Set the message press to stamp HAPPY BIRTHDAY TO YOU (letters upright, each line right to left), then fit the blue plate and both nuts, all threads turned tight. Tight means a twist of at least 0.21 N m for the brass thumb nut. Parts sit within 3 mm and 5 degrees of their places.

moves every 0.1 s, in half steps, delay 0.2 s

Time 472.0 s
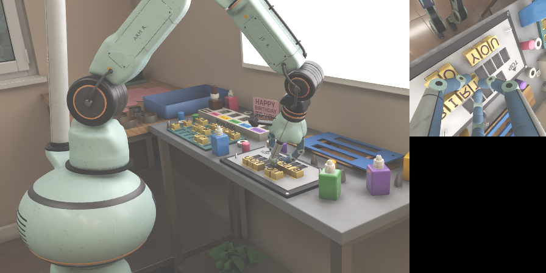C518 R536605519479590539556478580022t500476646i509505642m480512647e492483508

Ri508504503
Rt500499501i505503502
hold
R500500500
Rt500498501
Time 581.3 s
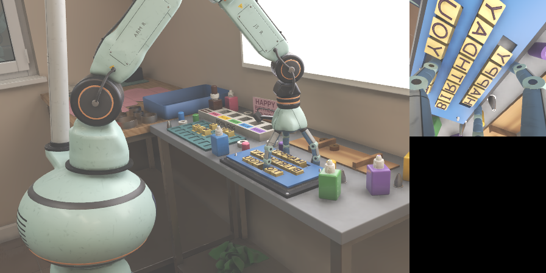C518 R545608524500600500588500547131t500420646i560536649m439536649e487480521

Ri509505497m492504498
Rt500501500i507503497m495503498
R500498500t500502500i502501499m499501499
R500494500i499499500
R500486500t500502501
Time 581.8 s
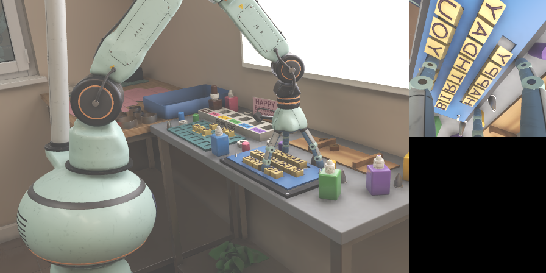C518 R545608524500600500588500547142t500416646i573542646m428541647e487480521

R500476500
R502470502t500513501i490494500m510494500
R509468506t500512500i490494500
R514472510500494500500t500510499i491495499m509495499
R514486508500480500500t500506499i491495499m508495499
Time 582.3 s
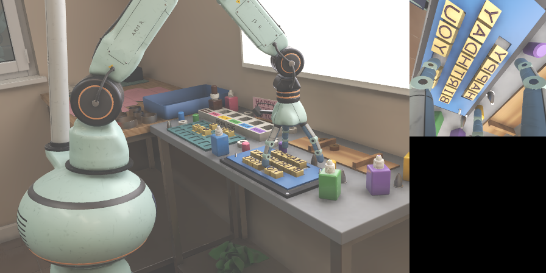C518 R545603524500600500588500547134t500425648i565537648m435538648e484477521

R514496508500470500500t500506500i491495500m509495500
R518500511500468500500t500505500i490494500m510494500
R521500515500470500500t500506500i489494500m510494500
R523500514500470500500t500507500i490494500m510494500
R523500514500470500500t500508500i490494500m510494500
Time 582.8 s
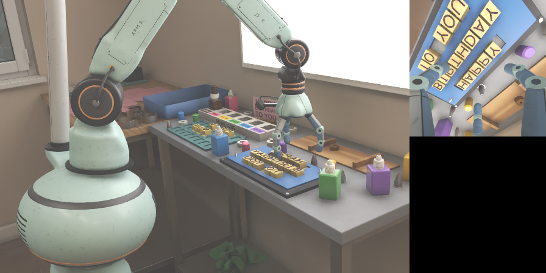C518 R550600527500600500576500565104t500436647i551529647m449529647e486479522

R523500514500470500500t500508500i490494500m510494500
R523500514500470498500t500508500i490494500m510494500
R523500514500470498500t500509500i489494500m510494500
R523500514500472500500t500509500i489494500m511494500
R523500514500470500500t500511500i490495500m510494500
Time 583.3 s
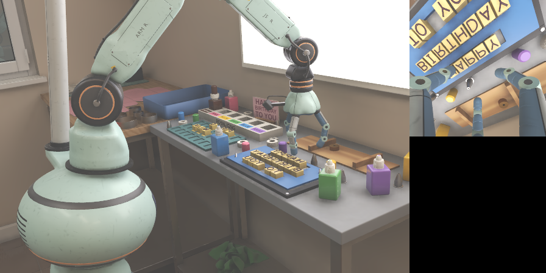C518 R556600530501600499554500584073t500449647i535520647m464521647e489482523

R521500515500470500500t500512500i495497500m505497500
R523500514500470500500t500512500i497498500m504498500
R523500514500470500500t500506500
R523500514500472500500t500503499i494496498m507496498
R523500514500472500500t500505500i499500500m501500500
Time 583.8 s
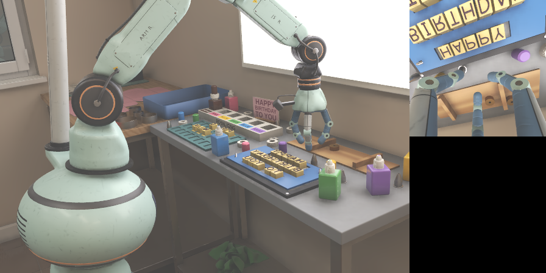C518 R562600534500600499528500596045t500466647i525514647m475515647e493486525

R523500514500470498500t500504499i497498499m503498499
R523500514500470498500t500504500i502501501m498501501
R521500515500470500500
R521500515500470500500
R523500514500470500500i501501500m499501500
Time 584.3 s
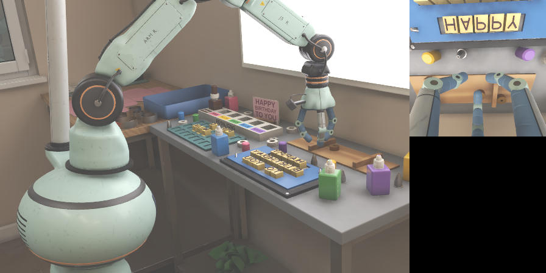C518 R569600538501600499501501600038t500471646i523513646m477513646e496490527

R523500514500472500500
R523500514502472500500
R523500514502470500500
R523500512500470500500
R521500513500474498500
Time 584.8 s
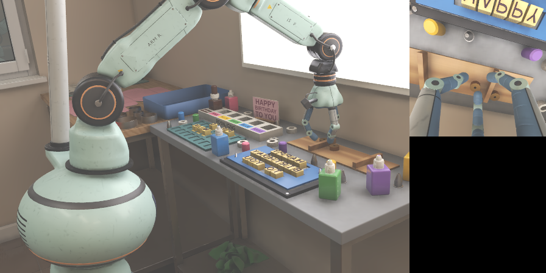C518 R575600542501600500473500596039t500472646i524514647m476514647e500495528

R514500510500478498500
R512500508500484500500
R516502509
R518508509
R511520506
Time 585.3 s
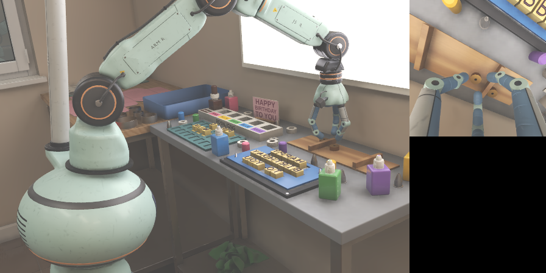C518 R580600545501600500454501589039t500472646i524514647m476514647e503499530

R505520503
R500512502
hold
hold
hold
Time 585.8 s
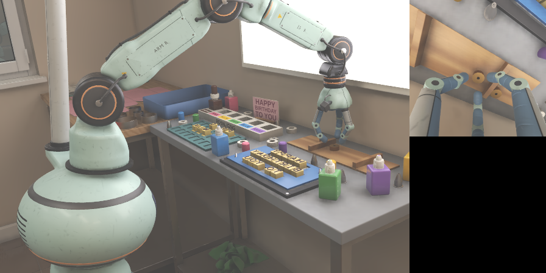C518 R582603546501600500454500589039t500472646i524514647m476514647e504502530

R500510500
R500522500
R500528500
R500524500
R500514500
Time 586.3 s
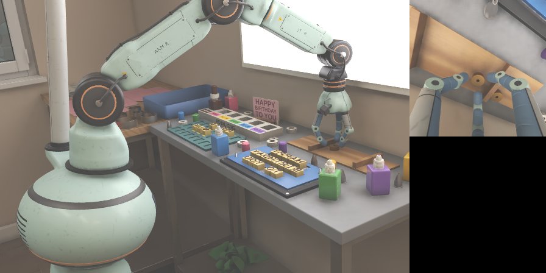C518 R582607546501600500454500589039t500472646i524514647m476514647e505504530

hold
R500500500
Rt500510500i496497500m505497500
hold
Rt500505500i496497500
Rt500503500i495498500m505497500
